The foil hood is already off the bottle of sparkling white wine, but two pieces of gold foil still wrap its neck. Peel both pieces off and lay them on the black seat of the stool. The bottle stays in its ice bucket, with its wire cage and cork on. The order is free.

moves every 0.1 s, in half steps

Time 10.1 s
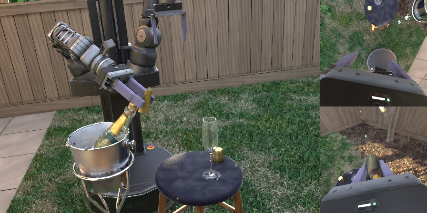C521 R488569449569554452451486414045e401528557 L510545566500600500401500486110e498472650

R524508522501496509500
R550520544499492519500
R559536558497490525500
R553550564498490527500
R540566564500490528500
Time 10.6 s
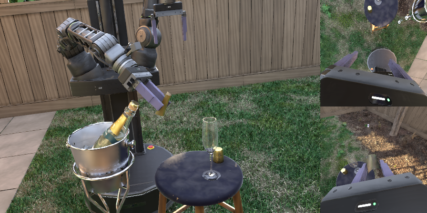C521 R501579462561566457462477410045e410525560 L510545567500600500401500486110e498472650

R528574564500490528500
R519580565503488527500
R514582565504488525500
R514582565504490525500
R512580564504490525500
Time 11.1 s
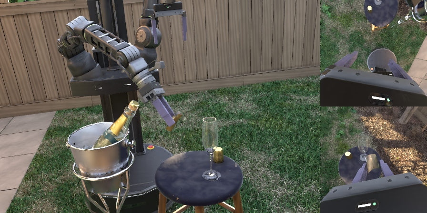C521 R506601479547581465478472407045e419525564 L510545566500600500401500486110e498472650

R512578564504490525500
R513578562502490524500
R513578562502490522500
R513578562504490523500
R513578558502490522500
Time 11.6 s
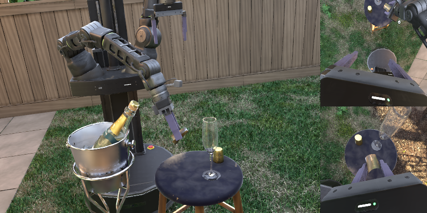C521 R511624496531591471494472404045e430531569 L510545566500600500401500486110e498472650

R511580551501490520500
R507574539501494515500
R504568529500496511500
R503556520502496507500
R501544513500498504514
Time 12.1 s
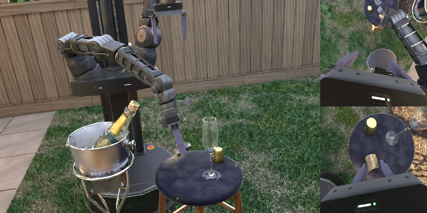C521 R512642504522594474502473404045e438546573 L510545566500600500401500486110e498472650

R500528506
R499516502
hold
hold
hold
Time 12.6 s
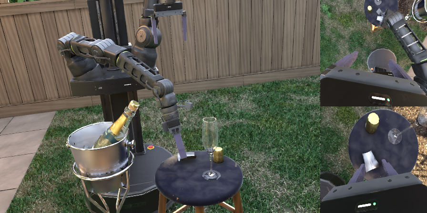C521 R513646505521594474502473404059e439550574 L510545567500600500401500486110e498472650

hold
hold
hold
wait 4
R494464500501500498505
R490428498
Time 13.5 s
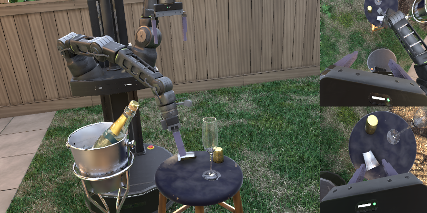C521 R512641504522594474502473404059e438547573 L510546566500600500401500486110e498472650

R482406496500500494500
R470406493503502491500
R454408487506504485500
R442416485505504481500
R436422483506504477500
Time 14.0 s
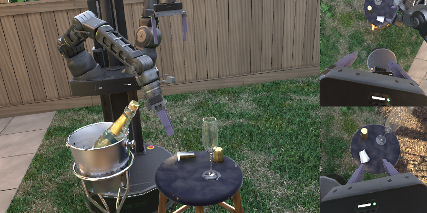C521 R501617501534591476496475403064e424520569 L510545566500600500401500486110e498472650

R433426479507504475500
R429430478507504475500
R429430478505504474500
R431428474505504474500
R430428470508504473500
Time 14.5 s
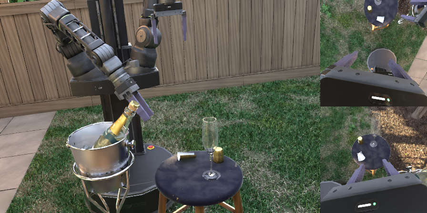C521 R483598495553582478487482402064e396507565 L510545567500600500401500486110e498472650

R432432460509506471500
R432436447507506470500
R436442436507506470500
R441448429507506469500
R446458427507504469500
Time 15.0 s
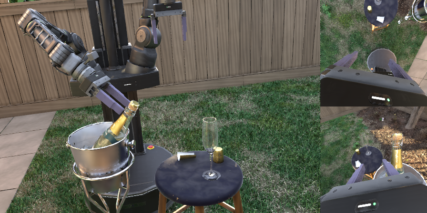C521 R467583481571567479478493403064e373513562 L510545566500600500401500486110e498472650

R449464426507504470500
R457472433506506472500
R463478444505506476500
R469482457502504482500
R478482468501502485500
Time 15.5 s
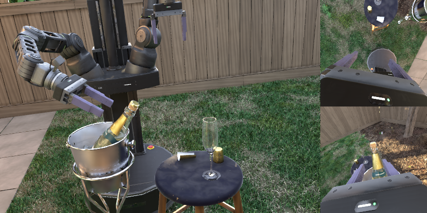C521 R455576464584551479474503404064e370529557 L510545566500600500401500486110e498472650

R487490482
hold
hold
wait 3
R501498503
hold
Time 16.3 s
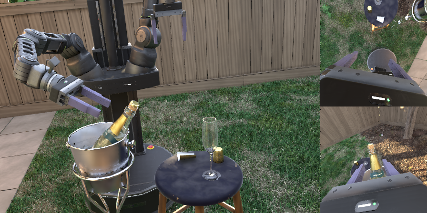C521 R454575461585548479474504404064e371531556 L510545566500600500401500486110e498472650

R502496501
hold
R501498503
hold
R508504501
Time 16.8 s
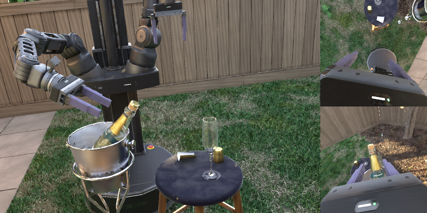C521 R454575461585548479474504404064e371531556 L510545566500600500401500486110e498472650

R523512496
R536518494
R541520492
R539518493500502500497
R534516494500502500496
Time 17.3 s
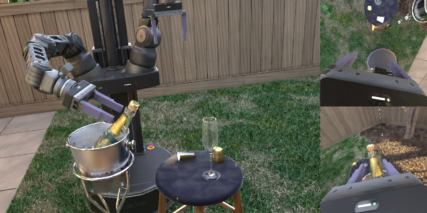C521 R464580459585548479473504404064e380537554 L510545566500600500401500486110e498472650

R525514495
R520512497
R513506499500500500497
hold
R499498502500500500497
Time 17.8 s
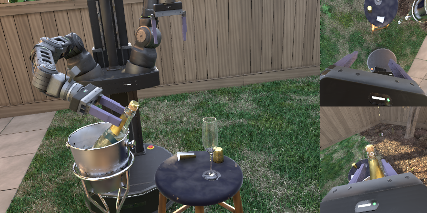C521 R468583458585548479473505404054e386541553 L510545566500600500401500486110e498472650

hold
R499498502498500499497
hold
R499498504500500500497
hold
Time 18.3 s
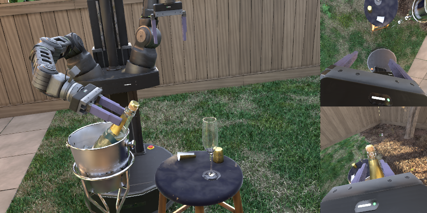C521 R468582458585548479473504404048e386541553 L510545566500600500401500486110e498472650

R499498502500500500497
hold
R501498503500500500497
hold
R499498504500500500497
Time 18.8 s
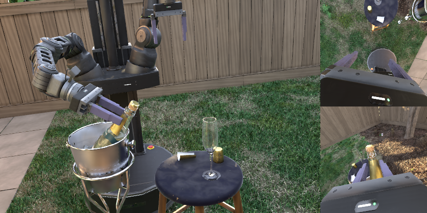C521 R468582458585548479473504404039e386541553 L510545566500600500401500486110e498472650

hold
hold
R499498504500500500497
hold
R499498502500500500496
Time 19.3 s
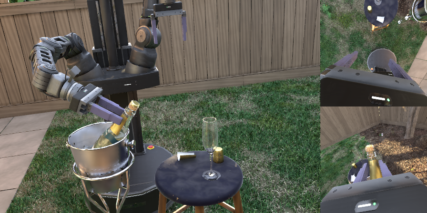C521 R468582458585548479473504404038e386541553 L510545566500600500401500486110e498472650

R499498502500500500509
hold
hold
hold
hold
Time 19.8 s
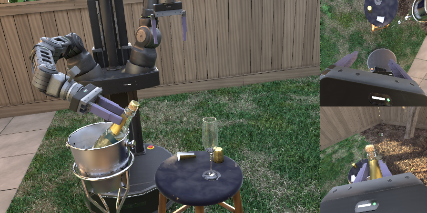C521 R468582458585548479473504404038e386541553 L510545566500600500401500486110e498472650

hold
hold
R499496502
R499492502500502500500
R499488502498502499500
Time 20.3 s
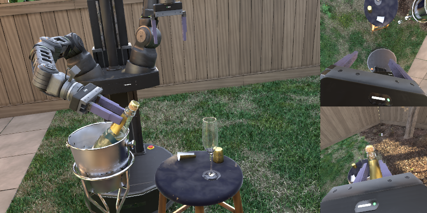C521 R468582458585548478473504404038e385540553 L510545566500600500401500486110e498472650

R496486500498502499500
R489486500
R485486499
R483486500
R478484501
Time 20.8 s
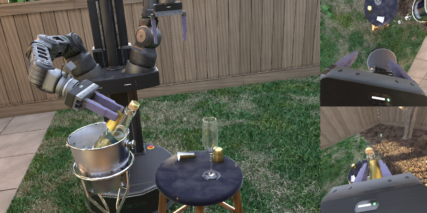C521 R465578457585548477472504404038e383538553 L510545566500600500401500486110e498472650

R477482500
R478482501
R480484501
R483486500
R489492500
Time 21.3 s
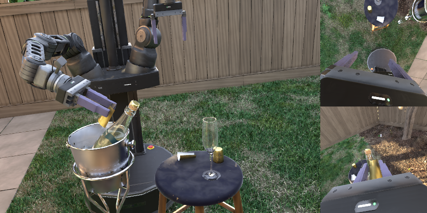C521 R460575456585548477472504404038e381536554 L510545566500600500401500486110e498472650

hold
hold
hold
hold
hold
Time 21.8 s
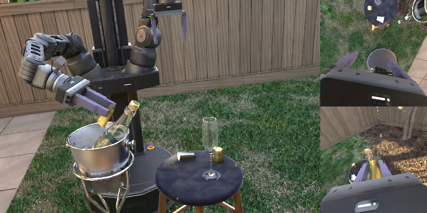C521 R460575456585548477472504404038e381536554 L510545566500600500401500486110e498472650

hold
hold
hold
hold
R511486523499506504500
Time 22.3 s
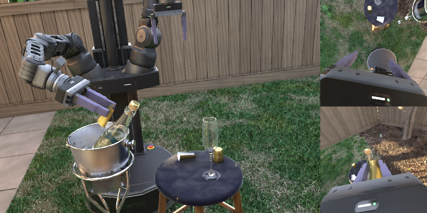C521 R460575457584548477471504404038e381536554 L510545566500600500401500486110e498472650

R522474544499510508500
R526468561499512515500
R535466573498516518500
R543472580499520521500
R550486583501520522500
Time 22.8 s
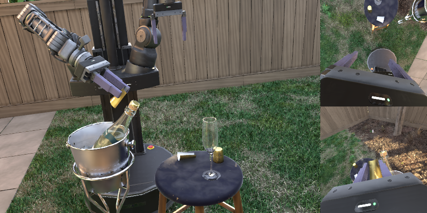C521 R470567475572559463457497410038e373508565 L510545567500600500401500486110e498472650

R553514571499520521500
R552550549498518518500
R550576527499514515500
R548588515500512513500
R545592512498512512500
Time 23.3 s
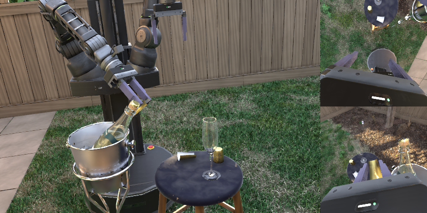C521 R484584484557568453445489417038e393498572 L510545566500600500401500486110e498472650

R543592510498512512500
R544594508498512510500
R544594508498510510500
R544594508498510510500
R543596510498512512500
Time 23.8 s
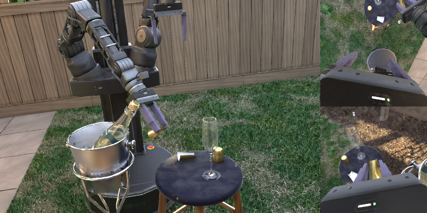C521 R497610486545573448439482423038e420509573 L510545566500600500401500486110e498472650

R541596509498512510500
R540594508498510510500
R533594508499508508500
R525588507498506506500
R517576506499504504500
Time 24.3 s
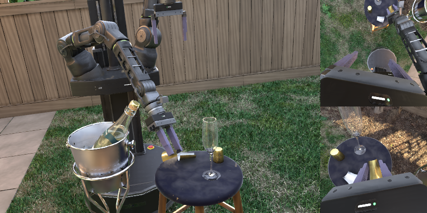C521 R506635487535575444435476428038e442531580 L510545566500600500401500486110e498472650

R511562506
R508548503500502500514
R510534497
R510520495
hold
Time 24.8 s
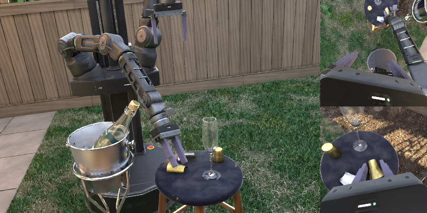C521 R509645486533575443434476429044e445544580 L510545566500600500401500486110e498472650

hold
R497498501
hold
hold
hold
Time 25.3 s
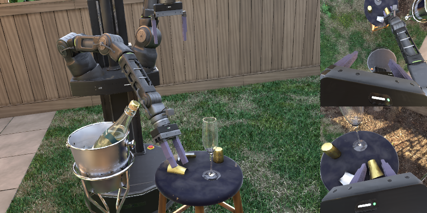C521 R509645486534575443434476429052e445545580 L510545566500600500401500486110e498472650

hold
hold
R498498499
hold
R497498501
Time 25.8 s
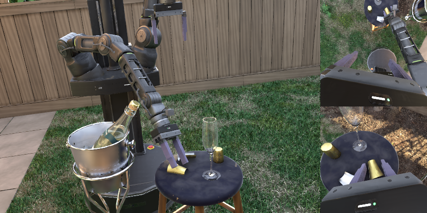C521 R509645486534575443434476429052e445545580 L510545566500600500401500486110e498472650

hold
R497496501
R497494501
R497472508
R494446515500500500536
